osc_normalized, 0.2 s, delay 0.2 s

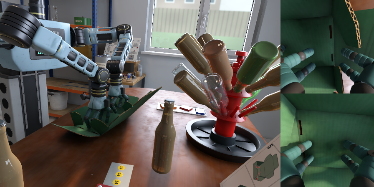R 436 -28 760, 0 0 -100, -7 100 0, 64, tips 19 -40 124, 19 40 124, -19 40 124, -19 -40 124. L 441 116 778, 10 0 -99, 11 99 1, 52, tips 19 35 117, 19 -34 117, -19 -34 117, -19 34 117. Base. Camera 907 -622 1136, -41 87 -29, 89 44 7

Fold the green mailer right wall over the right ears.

[0.000, 0.000, 0.000, 0.000, 0.000, 0.000, -0.14, 0.000, 0.000, 0.000, 0.000, 0.000, 0.000, 0.000, 0.000, 0.000, 0.000, 0.000, 0.000, 0.046, 0.032, 0.091, -0.001, 0.061, 0.062, 0.06, 0.000, 0.000, 0.000, 0.000, 0.000, 0.000, 0.000, 0.000, 0.000, 0.000, 0.000, 0.000, 0.000, 0.000, 0.000]
